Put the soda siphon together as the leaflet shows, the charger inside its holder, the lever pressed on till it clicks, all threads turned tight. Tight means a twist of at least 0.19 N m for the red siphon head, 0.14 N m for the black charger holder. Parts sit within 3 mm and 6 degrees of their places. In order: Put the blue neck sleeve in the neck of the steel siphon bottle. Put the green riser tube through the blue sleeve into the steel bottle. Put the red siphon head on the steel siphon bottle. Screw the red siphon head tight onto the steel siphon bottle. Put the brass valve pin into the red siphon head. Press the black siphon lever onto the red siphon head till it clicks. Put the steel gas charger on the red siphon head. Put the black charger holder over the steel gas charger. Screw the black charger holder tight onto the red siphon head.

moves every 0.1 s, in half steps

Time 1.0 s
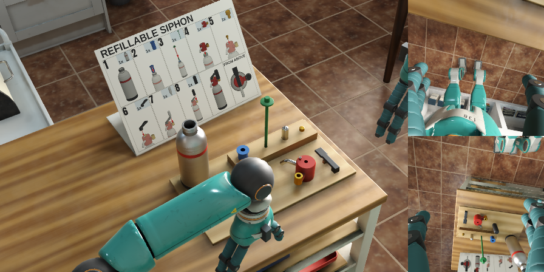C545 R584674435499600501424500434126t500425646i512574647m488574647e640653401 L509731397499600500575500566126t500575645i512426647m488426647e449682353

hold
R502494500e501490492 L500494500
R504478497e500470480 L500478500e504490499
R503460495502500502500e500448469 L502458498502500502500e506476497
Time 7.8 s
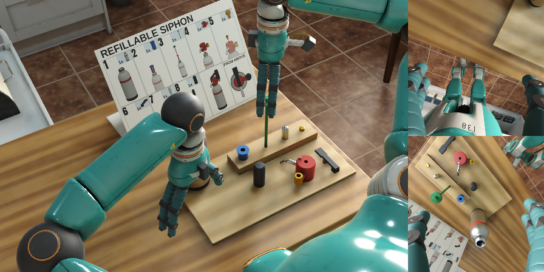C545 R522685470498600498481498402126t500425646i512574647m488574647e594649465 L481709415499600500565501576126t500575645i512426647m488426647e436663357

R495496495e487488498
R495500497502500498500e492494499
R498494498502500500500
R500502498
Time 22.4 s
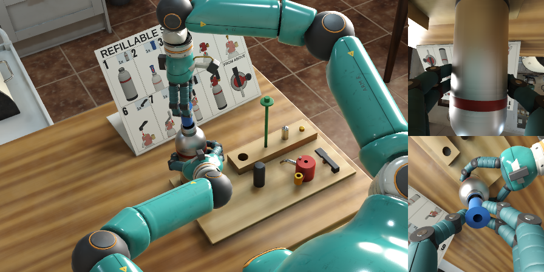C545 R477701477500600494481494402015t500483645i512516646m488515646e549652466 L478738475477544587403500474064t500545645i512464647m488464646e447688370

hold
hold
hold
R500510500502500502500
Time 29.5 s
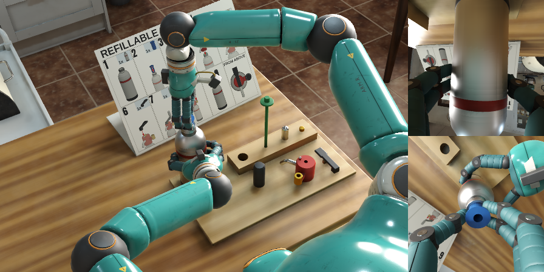C545 R477711477499600496481496402018t500482645i512517646m488517646e551655468 L478738475477544587403500474064t500545645i512464647m488464646e446688370

R500504500t500500499i500501500m500501500
R500506500t500499500i500501500m500501500
Rt500496500i500504500m500504500
R500506500t500489501i500512501m500512501
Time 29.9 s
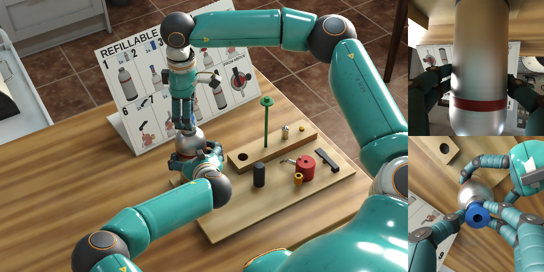C545 R477711477499600496481496402020t500480645i512518645m488517645e551655468 L478738475477544587403500474064t500545645i512464647m488464646e446688370

Rt500490500i500514501m500514501
Rt500494500i500514501m500514501
Ri500504501m500505501
Ri500498500m500499500
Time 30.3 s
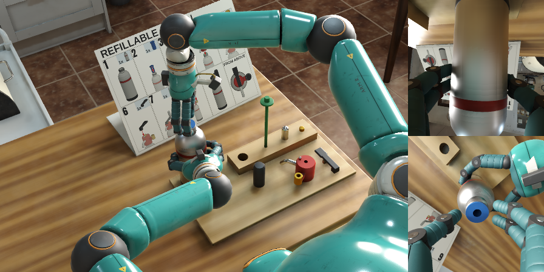C545 R477712477499600496481496402043t500471645i512532647m488531646e551656468 L478738475477544587403500474064t500545645i512464647m488464646e446688370

hold
hold
hold
R500484500
R500466500t500504500i500496500m500496500
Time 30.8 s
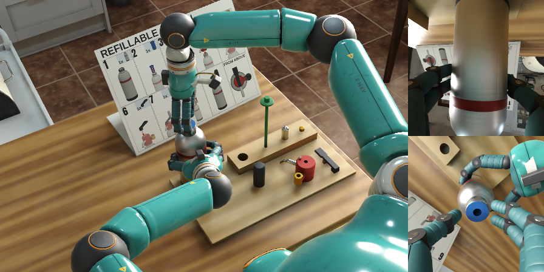C545 R477711477499600496481496402040t500471645i512529646m488529646e551655468 L478738475477544587403500474064t500545645i512464647m488464646e446688370

R507454503500498500500t500505500i500495500m500495500
R520454509500494500500i500495500
R545464522502490500500t500505500i500495500m500495500
R570478536502486500500t500504500i500495500m500495500
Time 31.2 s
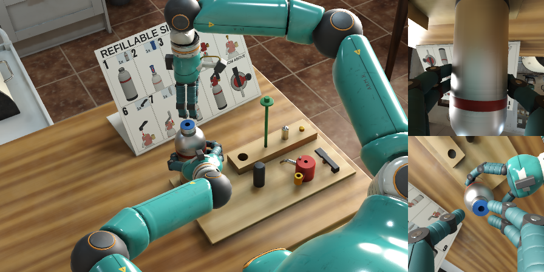C545 R482702479500600497485497401030t500476645i512523646m488524646e555652467 L478738475477544587403500474064t500545645i512464647m488464646e446688370

R588488545502482500500i500496500e577492510
R596494547502480500500t500504499i500497499m500497499
R598496547502482500500t500501500i500499500m500498500
R600500549502482498500t500505498i500496499m500496499
